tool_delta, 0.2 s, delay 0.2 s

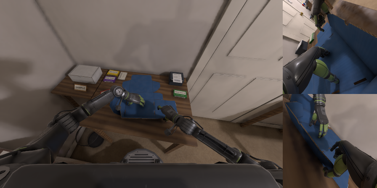R 141 616 300, -16 94 30, -44 -34 83, 43, tips 15 7 119, 15 87 120, 6 43 74, -10 40 66, -22 39 60. L -44 637 388, 2 98 18, -100 2 4, 95, tips 15 8 124, 21 -102 125, 4 -102 125, -12 -102 122, -28 -101 104. Base. Head 0 52. Camera 1412, 0 79 62, 100 0 0

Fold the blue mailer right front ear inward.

R484543507500500500501t500500500i500500500m500500500r499500501l500500500 L504502513497501500486t502496500i501503501m499500500r500500500l500500500 B500500500
